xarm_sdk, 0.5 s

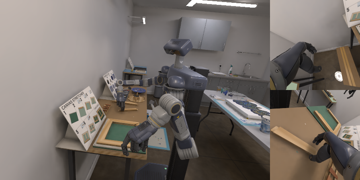R 438 -198 35, 0 0 -100, -35 94 0, 48, tips 15 15 125, 24 78 126, 6 78 125, -10 40 66, -21 39 60. L 270 553 212, 1 0 -100, -92 -39 -1, 58, tips 15 -10 125, 23 -83 125, 7 -83 125, -10 -40 66, -22 -39 59. Base. Camera 274 1039 626, 4 -95 -31, -99 -7 9
right.set_servo_cartesian([438.3, -197.8, 35.3, -179.9, -0.2, -159.8])
right.set_gripper_position(425)
right.move_thumb(14.7, 15.0, 124.8)
right.move_index(24.1, 77.9, 125.8)
right.move_middle(6.2, 78.1, 125.2)
right.move_ring(-10.0, 40.1, 66.1)
right.move_little(-21.1, 39.0, 59.6)
left.set_servo_cartesian([269.9, 553.0, 212.2, -179.6, -0.3, -67.2])
left.set_gripper_position(514)
left.move_thumb(15.3, -10.1, 124.6)
left.move_index(23.2, -82.9, 125.5)
left.move_middle(6.6, -83.2, 125.4)
left.move_ring(-9.9, -40.1, 66.1)
left.move_little(-21.5, -38.8, 59.5)
base.move(0.0, 0.0, 0.0)

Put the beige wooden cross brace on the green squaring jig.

right.set_servo_cartesian([437.5, -198.1, 17.3, -180.2, 0.0, -159.4])
right.set_gripper_position(110)
right.move_thumb(15.2, 30.3, 123.5)
right.move_index(23.7, 62.1, 125.0)
right.move_middle(6.2, 63.6, 124.4)
right.move_ring(-10.1, 40.1, 66.3)
right.move_little(-21.5, 39.0, 59.7)
left.set_servo_cartesian([269.8, 552.8, 212.3, -179.5, -0.3, -67.2])
left.set_gripper_position(518)
left.move_thumb(15.2, -10.3, 124.6)
left.move_index(23.2, -83.1, 125.5)
left.move_middle(6.6, -83.4, 125.4)
left.move_ring(-9.9, -40.1, 66.2)
left.move_little(-21.3, -38.8, 59.5)
base.move(-0.2, 0.2, 0.0)
